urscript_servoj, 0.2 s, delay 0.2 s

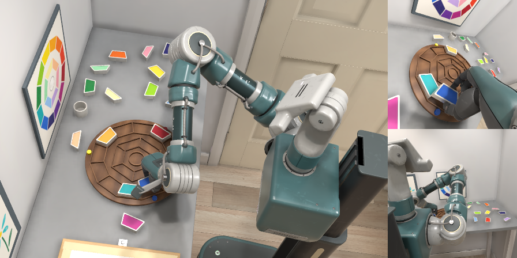R joints 119 9 -108 120 92 -102 156, 401 12 64, 5 -4 -100, 62 -78 6, 18, tips 15 25 124, 16 69 125, 6 45 63, -10 42 56, -22 41 51. Torso joints 573. Base. Camera 286 638 1181, 2 -60 -80, -98 -19 11
servoj([2.0765, 0.1501, -1.8917, 2.1023, 1.6123, -1.7784, 2.7294])
rq_move(208)
set_thumb([0.015, 0.025, 0.124])
set_index([0.016, 0.069, 0.125])
set_middle([0.006, 0.045, 0.063])
set_ring([-0.010, 0.042, 0.056])
set_little([-0.022, 0.041, 0.051])
set_torso([0.573])
set_base([0.000, 0.000, 0.0000])

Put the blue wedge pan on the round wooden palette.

servoj([2.0774, 0.1426, -1.8961, 2.1058, 1.6580, -1.7840, 2.7766])
rq_move(249)
set_thumb([0.016, 0.041, 0.120])
set_index([0.018, 0.054, 0.121])
set_ring([-0.010, 0.042, 0.057])
set_little([-0.021, 0.041, 0.051])
set_base([0.000, 0.000, 0.0001])
